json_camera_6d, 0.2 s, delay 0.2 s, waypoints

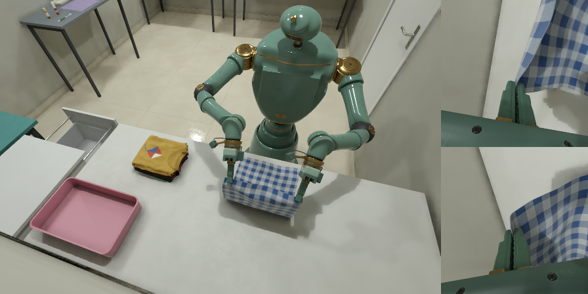R 37 126 872, -7 100 1, 22 1 98, 2. L 281 184 815, -34 94 7, 23 1 97, 2. Base. Camera 964, -3 -62 -78
{"right": {"position": [0.037, 0.126, 0.872], "rotation": [-0.973, -0.071, 0.220, 0.220, 0.010, 0.975], "gripper": 0.002}, "left": {"position": [0.281, 0.184, 0.815], "rotation": [-0.912, -0.349, 0.217, 0.228, 0.009, 0.974], "gripper": 0.002}, "base": [0.000, 0.000, 0.000]}

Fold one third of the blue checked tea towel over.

{"right": {"position": [0.034, 0.164, 0.899], "rotation": [-0.973, -0.071, 0.218, 0.217, 0.022, 0.976], "gripper": 0.000}, "left": {"position": [0.280, 0.222, 0.843], "rotation": [-0.911, -0.350, 0.217, 0.224, 0.020, 0.974], "gripper": 0.000}, "base": [0.000, 0.000, 0.000]}
